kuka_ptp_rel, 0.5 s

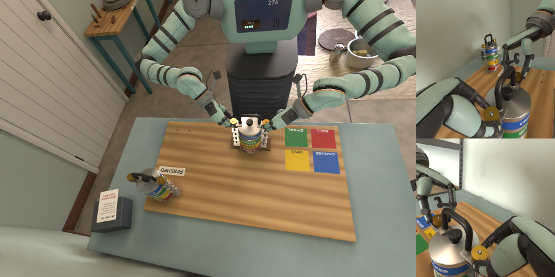R joints 47 56 -40 121 81 -64 77, 453 -78 180, -18 54 -82, 95 30 -1, 8, tips 10 25 104, 13 54 105, 6 38 53. L joints 55 51 -46 110 99 -62 52, 453 40 180, -34 -47 -82, -81 58 0, 11, tips 13 -23 105, 13 -57 106, 6 -36 61. Torso joints 257. Base. Camera 835 16 775, -44 -25 -86, -17 97 -19

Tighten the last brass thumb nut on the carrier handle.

R: PTP_REL {A1 -1.69, A2 -2.15, A3 -0.10, A4 6.37, A5 -13.57, A6 -10.15, A7 23.88}
R: GRIP(0.0)
R: SET_thumb({thumb_x 1.6, thumb_y -0.3, thumb_z 0.4})
L: PTP_REL {A1 0.01, A2 -0.06, A3 -0.01, A4 -0.14, A5 0.06, A6 -0.01, A7 -0.11}
L: GRIP(7.9)
